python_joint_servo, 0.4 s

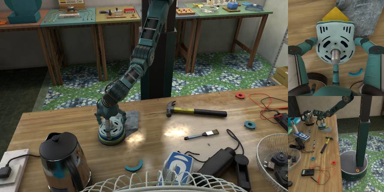R joints 25 44 46 -39 -97 -86, 511 -271 62, -3 3 -100, 53 85 1, 110, tips 0 -65 153, 54 31 152, -54 31 152. Torso joints 664. Base. Camera 1243 -148 766, -81 3 -59, 5 100 0
arm.servo_j([0.428, 0.767, 0.806, -0.686, -1.688, -1.502])
arm.gripper.move(0.110)
arm.move_thumb(0.000, -0.065, 0.153)
arm.move_index(0.054, 0.031, 0.152)
arm.move_middle(-0.054, 0.031, 0.152)
torso.move(0.664)
base.move(0.000, 0.000, 0.000)

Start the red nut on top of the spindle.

arm.servo_j([0.427, 0.759, 0.919, -0.696, -1.770, -1.568])
arm.gripper.move(0.116)
arm.move_thumb(0.000, -0.067, 0.153)
arm.move_index(0.057, 0.032, 0.152)
arm.move_middle(-0.057, 0.033, 0.152)
